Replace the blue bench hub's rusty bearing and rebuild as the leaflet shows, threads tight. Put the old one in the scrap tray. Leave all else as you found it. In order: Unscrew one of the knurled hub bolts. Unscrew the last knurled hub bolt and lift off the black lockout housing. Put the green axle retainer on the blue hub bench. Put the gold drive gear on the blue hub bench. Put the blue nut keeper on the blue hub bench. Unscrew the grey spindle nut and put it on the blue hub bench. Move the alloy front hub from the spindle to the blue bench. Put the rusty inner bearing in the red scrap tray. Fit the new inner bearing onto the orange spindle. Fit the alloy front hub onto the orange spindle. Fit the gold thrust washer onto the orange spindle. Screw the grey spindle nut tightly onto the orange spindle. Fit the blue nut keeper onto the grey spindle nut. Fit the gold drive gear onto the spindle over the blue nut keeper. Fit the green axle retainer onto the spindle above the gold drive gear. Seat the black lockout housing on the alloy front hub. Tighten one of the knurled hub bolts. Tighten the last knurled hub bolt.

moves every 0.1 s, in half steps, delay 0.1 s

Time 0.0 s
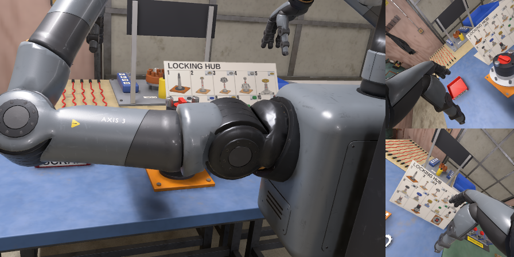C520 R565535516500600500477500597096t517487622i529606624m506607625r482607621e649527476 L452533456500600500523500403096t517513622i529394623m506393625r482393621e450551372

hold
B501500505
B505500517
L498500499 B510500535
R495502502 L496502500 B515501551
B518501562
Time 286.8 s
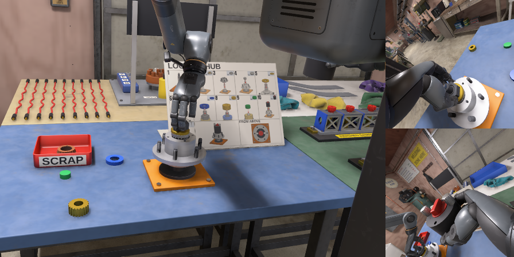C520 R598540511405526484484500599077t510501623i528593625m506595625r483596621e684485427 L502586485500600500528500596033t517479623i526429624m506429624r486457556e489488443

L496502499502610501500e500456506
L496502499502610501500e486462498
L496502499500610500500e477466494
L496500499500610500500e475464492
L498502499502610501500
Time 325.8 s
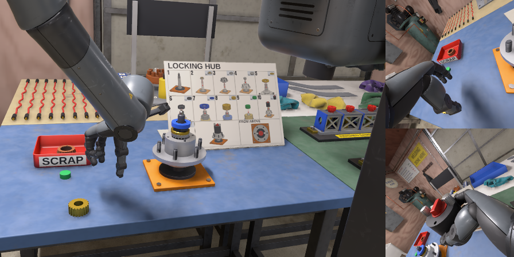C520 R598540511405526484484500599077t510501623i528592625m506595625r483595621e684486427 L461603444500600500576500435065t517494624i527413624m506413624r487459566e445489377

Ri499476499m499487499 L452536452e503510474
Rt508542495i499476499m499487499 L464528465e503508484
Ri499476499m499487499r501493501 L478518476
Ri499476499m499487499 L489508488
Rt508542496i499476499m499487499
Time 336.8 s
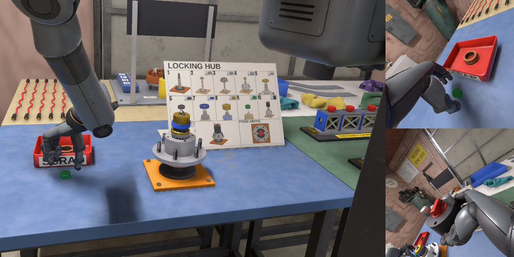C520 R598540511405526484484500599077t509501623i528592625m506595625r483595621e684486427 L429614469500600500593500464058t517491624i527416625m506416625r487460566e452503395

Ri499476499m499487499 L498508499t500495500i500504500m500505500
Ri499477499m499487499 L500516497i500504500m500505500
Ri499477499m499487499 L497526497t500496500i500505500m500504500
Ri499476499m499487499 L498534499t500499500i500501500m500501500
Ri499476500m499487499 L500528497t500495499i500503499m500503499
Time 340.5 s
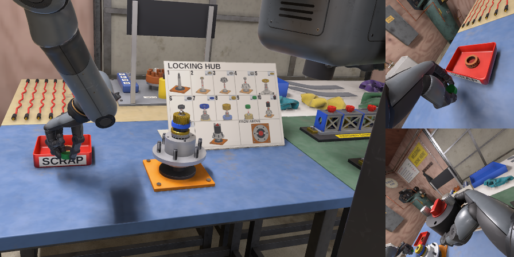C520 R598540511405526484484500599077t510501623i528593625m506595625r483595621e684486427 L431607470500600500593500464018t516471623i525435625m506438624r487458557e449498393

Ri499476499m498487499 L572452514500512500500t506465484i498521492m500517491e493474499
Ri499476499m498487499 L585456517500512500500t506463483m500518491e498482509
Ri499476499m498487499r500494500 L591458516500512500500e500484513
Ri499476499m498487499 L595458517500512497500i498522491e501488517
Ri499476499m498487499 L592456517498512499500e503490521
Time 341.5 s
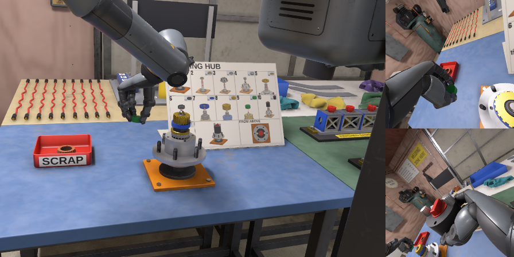C520 R598540511405526484484500599077t510501623i528593625m506595625r483595621e684486427 L477581479499600501583501445018t516471623i525435625m506438624r486457556e449489401

Ri499476500m499487499r501494500 L589458515498512499500e519500542
Ri499476500m499487499 L582464514500512500500e521502541
Ri499476500m499487499 L566474511500510500500e519498537
Ri499476499m499487499 L548486509501506498500
Ri499476499m499487499 L526502503501504498500
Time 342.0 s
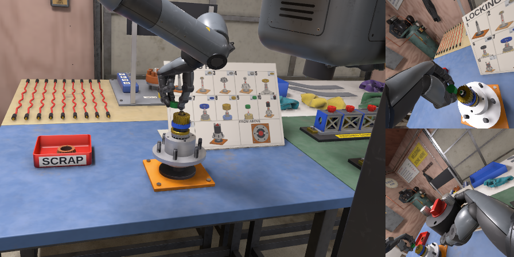C520 R598540511405526484484500599077t510501623i528593625m506595625r483595621e684486427 L500571484499600500577500436018t516471623i525435625m506438624r486457556e454489412

Ri499476499m499487499 L511512499
Ri499476499m499487499r501493501 L501510498
Ri499476499m499487499
Ri499476499m499487499
Ri499477499m499487499r501494500 L500498497
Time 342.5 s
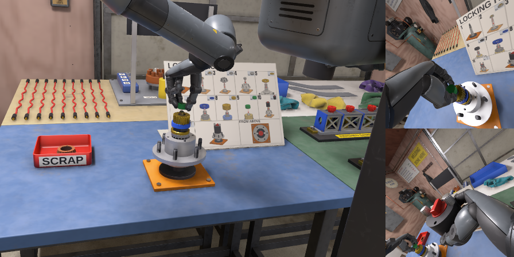C520 R598540511405526484484500599077t510501623i528593625m506595625r483595621e684486427 L503573484500600500576500435018t516471623i525435625m506438624r486457556e456491414

Ri499477499m499487499
Ri499477499m499487499 L501504498
Ri499476499m499487499 L500510500
Rt508542496i499476500m499487499r501493501 L498516499
Ri499476500m499487499 L498520499
Ri499477500m499487500 L500518497
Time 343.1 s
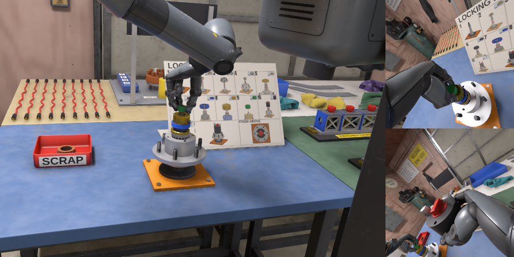C520 R598540511405526484484500599077t510501623i528593625m506595625r483595621e684486427 L503575485500600501576501435018t516471623i525435625m506438624r486457556e457492415

Ri499476499m499487499r501494501 L502518494t505470488i498518493m500514494
Ri499476499m499487499 Lt505467486i498521492m500516493
Ri499476499m499487499 Lt506463483i498522491m500518491
Ri499476499m499487499r501495500
Ri499477500m499487499
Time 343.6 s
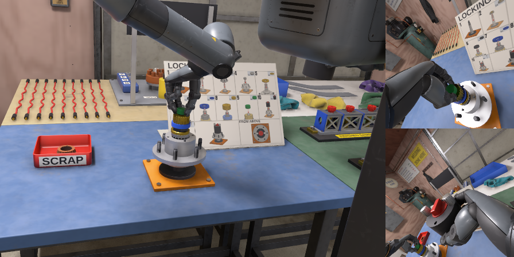C520 R598540511405526484484500599077t510501623i528593625m506595625r483595621e684486427 L503577485500600501576501435017t516470623i525436625m506438624r486457556e457494415

Ri499477500m499487499 Lt506469487i498519493m500515493
Ri499476499m499487499r501494500 L503506497t502486497i499508498m500507498
Ri499476499m499486499 L503502497t500501500i500499500m500500501
Ri499476499m499486499 Lt500501500i500499500m500499500
Ri499477499m499487499r501493501 L503500497t500501499i500498500m500498499
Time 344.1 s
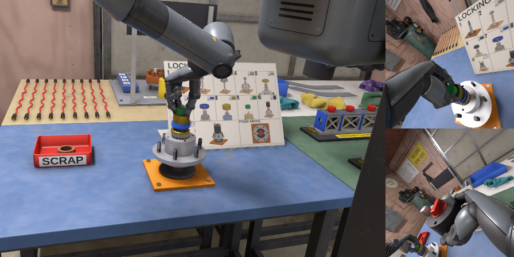C520 R598540511405526484484500599077t509501623i528593625m506595625r483595621e684486427 L503577485500600501576501435020t515472624i525434625m506437625r486457556e457493414

Ri499477499m499487499 L503498497t500501499i500498500m500498499
Ri499477499m499487499 L503494497t501504500i500496500m500496500
Ri499477500m499487499r501494501 L503480497t501505501i500495500m500494500r500501505e497484503
Ri499477500m499487499 L500466497t501503501i500497500m500494500r500503506
Ri499476500m499487499 L500466497i500499500m500496500r500502507
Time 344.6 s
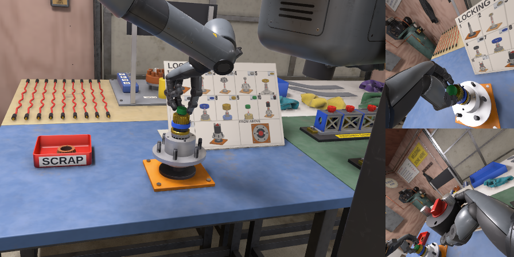C520 R598540511405526484484500599077t509501623i528593625m506595625r483596621e684486427 L504574485500600501576500434030t516477623i526429625m506430625r487458559e457492415

Ri499476499m499486499r501495500 L500476497m500499500r500501505
Ri499476499m499487499 L500486497m500501500r500500504
Ri499476499m499487499 Lr500500503
Ri499476499m499487499r501494500 Lm500501500
Ri499476499m499487499
Ri499477500m499487500 Lt501498500i500502500m500502500
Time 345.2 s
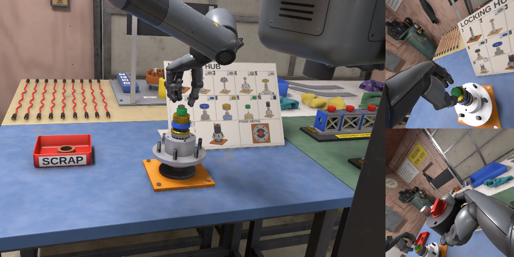C520 R598540511405526484484500599077t509501623i528593625m506595625r483595621e684486427 L504569485500600500576500435032t516477624i526429625m506429625r487460566e456489414

Ri499477500m499487500r501493501 Lt501494500i499506500m500505500
Ri499477499m499487499
Ri499476499m499486499 Lt500495500i499506500m500505500
Rt509542496i499476500m499486499r501494501 Lt500496500i499506500m500505500
Ri499477500m499487499 Lt500496500i499506500m500505500
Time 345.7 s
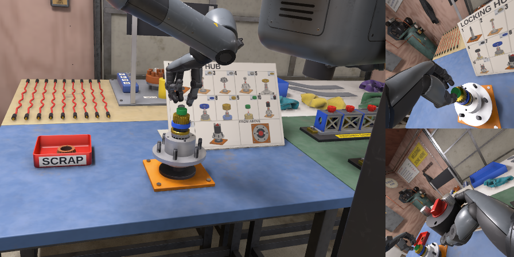C520 R598540511405526484484500599077t509501623i528593625m506595625r483595621e684486427 L504569485500600500576500435019t517471624i525436625m506435625r487460567e456489414

Ri499477500m499487499 Lt500496500i499506500m500505500
Ri499476499m499487499r500495500 Lt500495500i499506500m500505500
Ri499476499m499487499 Lt500495500i499507500m500505500
Ri499476499m499487499 Lt500495500i499507500m500505500
Ri499476499m499487499r501494500 Lt500495500m500505500
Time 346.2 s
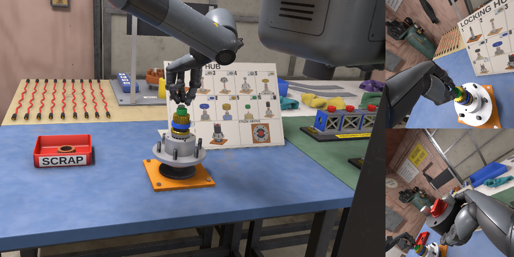C520 R598540511405526484484500599077t510501623i528593625m506595625r483596621e684486427 L504569485500600500576500435004t517465624i524445625m506442625r487460567e456489414

Ri499476499m499487499 Lt500495500i500503499m500505500
Ri499476500m499487499 Lt500495500m500504500
Ri499477499m499487499 L497504497t500496499i500503499m500502499
Ri499477499m499487499r501493501 L491512498t501490497i500505498m500504498r500500498
Ri499476499m499487499 L491514498t501490496i499506497r500500497
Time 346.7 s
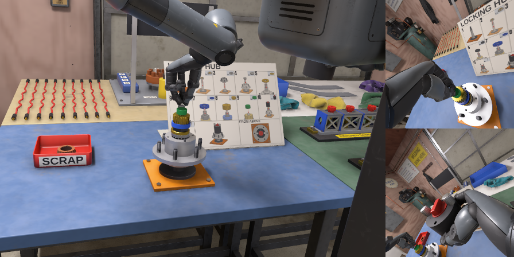C520 R598540511405526484484500599077t510501623i528593625m506595625r483595621e684486427 L503570485500600500576500435000t517459624i524448625m506448624r487460566e456489414

Ri499476500m499487499 L494514498t500497499i500503499m500501500
Ri499476500m499487499r501494500 L498514499500500500500r500500497
Ri499476500m499487499 L500512497r500500497
Ri499476499m499487499 L501516496t501493498i500505498m500502499
Ri499476499m499487499 L500520497t502488495i499508497m500505497r500499498
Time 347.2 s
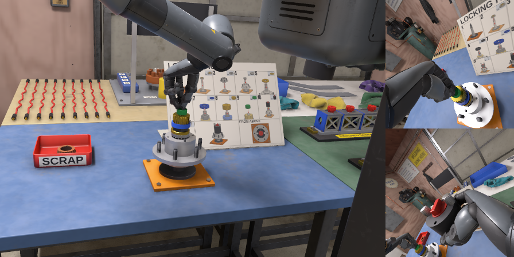C520 R598540511405526484484500599077t510501623i528593625m506595625r483595621e684486427 L502573485500600501576501435000t516458623i524448625m506449624r487459562e456491414

Ri499476499m499487499 Lt502485494i499509496m500506496r500499498
Ri499476499m499487499 Lr500500497
Ri499477499m499487499r501493501 L498518496m500505498r500499497
Ri499477499m499487499
Ri499477499m499487499
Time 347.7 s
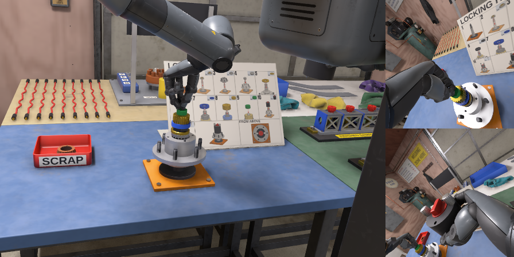C520 R598540511405526484484500599077t510501623i528593625m506595625r483595621e684486427 L502573485500600501576501435000t516458623i524448625m506450623r487458558e456492414

Ri499476499m499487499r501494500 Lr500499499
R497496500i499476500m499487499 L498516496t502487495i499508497m500504498
R488498498i499477500m499487499 L498510496t502495497i500501498m500498499r500501502
R477498496i499477500m499487500 L498502496t501509500i501491500m500487501r500501505e502496504
R459500489i499476499m499487499 Lt501517501i502484500m500482501r500502509e502496504
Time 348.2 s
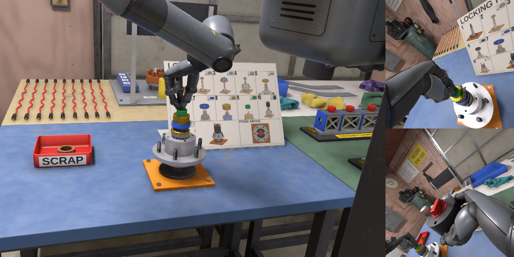C520 R596540511405526484484500599077t510501623i528593625m506595625r483595621e684486427 L502573485500600501576501435000t516457622i524447624m506449623r487458558e456492414

R443502484i499476499m499487499r501493501 L500500497t500518501i502484500m500484501r500502507
R426502477498500499500t508542496i499476500m499486499 Lt500516502i502484501r500501505
R413504474i499476499m499487499 L498492496i501494500
R407506471i499476499m499487499r501494501 L489474491t500502500i500499500
R404506472i499476499m499487499 L477460484i500502500
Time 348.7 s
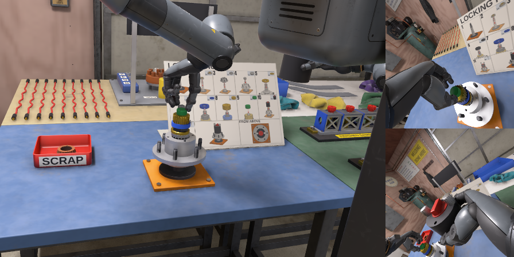C520 R577542506405526484484501599077t510501623i528593625m506595625r483595621e682497427 L502572484500600500576500435030t517477624i526429625m506431624r487460567e456491414

R404506472500502497500i499477499m499487499 L458458470e471462457
R404506472i499477500m499487499r501495500 L441462456e465454439
R404506469i499477500m499487499 L430460447
R404506469i499476500m499487499 L427460444
R405506470498500499500i499476499m499486499r501494501 L436464452
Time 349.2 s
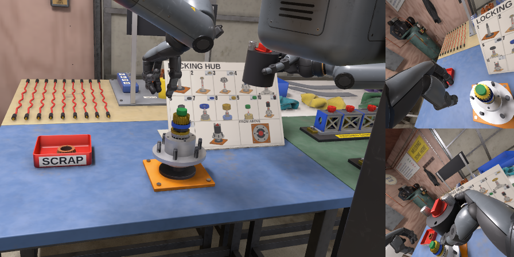C520 R550546499405527485485502599077t509501623i528593625m506595625r483596621e670520426 L488561475500600500576500435028t517476623i526431625m506431624r487460567e448480400

R405508473i499476499m499486499 L450472463
R407508474i499476499m499486499e419566494 L468482476
R407508474498500499500i499476500m499486500e416558492 L482490485
R405508473i499476500m499486500e409552487 L492494494
R405506473i499476499m499487499r500495500e408542482
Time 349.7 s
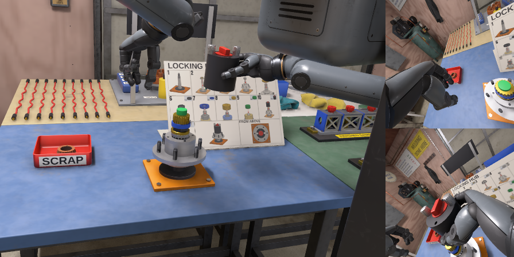C520 R526549492405528484485503599077t509501623i528593625m506595625r483596621e648540424 L477555467500600500576500435028t517476623i526431625m506431624r487460567e444474383

R413508474500500497500t509542496i499476499m499486499e413530482
R426512477i499476499m499486499e423520483
R449528483i499476500m498487499r500494500e446512483
R472542490i499476500m498487499e466504485
R494550495i499476500m498487499e483500486
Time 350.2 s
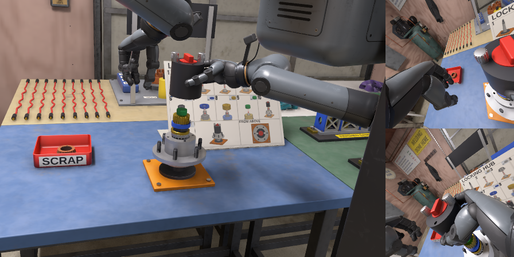C520 R503556486406529484485504599077t509501623i528593625m506595625r483596621e626548419 L477555467500600500576500435028t517476623i526431625m506431624r487460567e444473383

R504548498i499476499m498486499r501493501e491500489
R506536500i499476499m498486499e495500493
R503520497i499476499m498486499e497500497
Ri499476499m498487499r500494500
Ri499476500m498487499 L500500497
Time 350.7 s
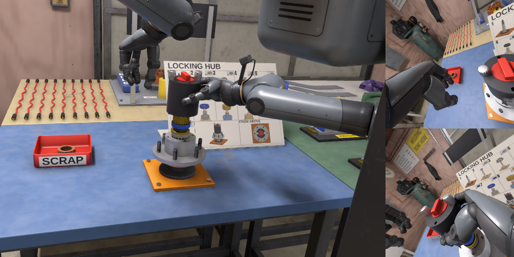C520 R503566486406529484485504599077t509501623i528593625m506595625r483595621e623548416 L477555467500600500576500435028t517476623i526431625m506431624r487460567e444473383

R503494500i499476500m498487499
Ri499476499m498487499
Ri499476499m498487499
Ri499476499m498486499
Ri499476499m498487499
Ri499476499m498487499
Ri499476499m498487499r500493501 L504498498
Ri499476500m498487499
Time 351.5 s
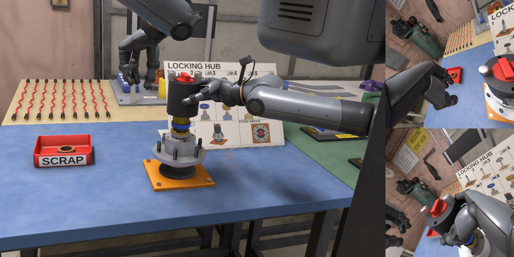C520 R503566486406529484485504599077t509501623i528593625m506595625r483595621e623548416 L477555467500600500576500435028t517476623i526431625m506431624r487460567e444473383

Ri499476500m498487499
R503496500i499476500m498487499r500494501
R503500500500502500500i499476499m498487499
R503508497t509542496i499476499m498487499
R501520496498502499500i499476499m498487499r500495500
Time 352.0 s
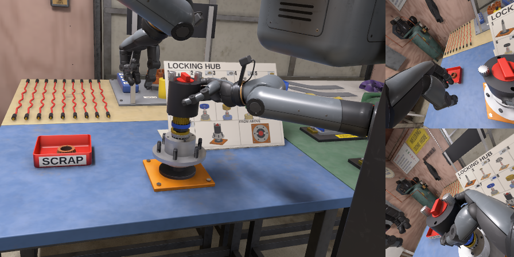C520 R503567486406529485485504599077t509501623i528593625m506595625r483596621e623548416 L477555467500600500576500435028t517476623i526431625m506431624r487460567e444473383

R501534496498504499500i499476499m498487499
R503542497498504499500i499476499m498487499
R503542497i499476499m498487499r500494500
R503534500i499476500m498487499
R503524500i499476500m498487499
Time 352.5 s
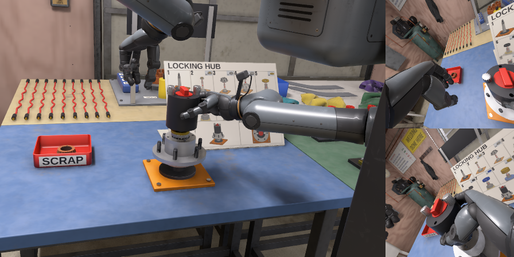C520 R503577485405530487488505599077t510501623i528593625m506595625r483595621e619547412 L477555467500600500576500435028t517476623i526431625m506431624r487460567e444473383

R501514498i499476499m498487499r500493501
R501510498i499476499m498486499
R501508498i499476499m498487499
R503508497i499476499m498487499r500494500
R504514498i499476499m498487499
